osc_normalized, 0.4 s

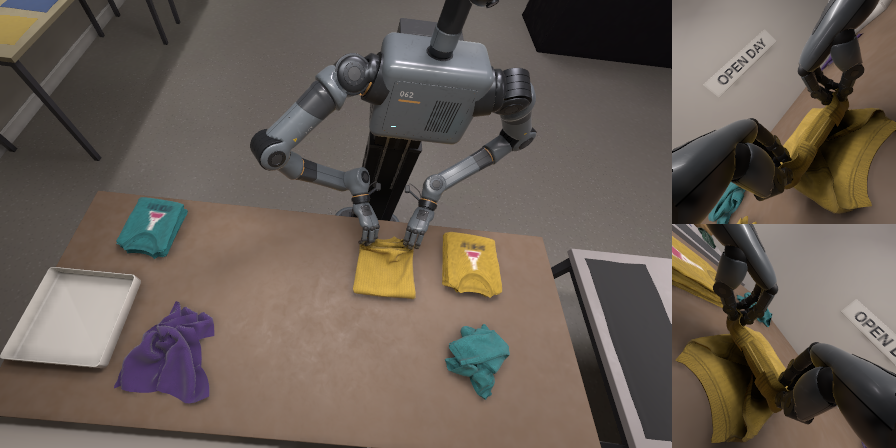R 318 -89 73, 41 1 -91, 82 43 37, 0, tips 18 44 121, 25 58 124, 6 58 125, -13 52 121. L 316 64 79, 41 0 -91, -84 38 -38, 0, tips 18 -43 121, 25 -59 125, 6 -58 124, -13 -52 121. Base. Camera 846 -233 1085, -50 2 -87, -8 99 7

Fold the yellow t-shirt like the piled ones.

[-0.068, 0.002, -0.162, 0.000, 0.000, 0.000, 1.00, 0.000, 0.000, 0.000, 0.000, 0.000, 0.000, 0.000, 0.000, 0.000, 0.000, 0.000, 0.000, -0.063, -0.002, -0.162, 0.000, 0.000, 0.000, 1.00, 0.000, 0.000, 0.000, 0.000, 0.000, 0.000, 0.000, 0.000, 0.000, 0.000, 0.000, 0.000, 0.000, 0.000, 0.000]
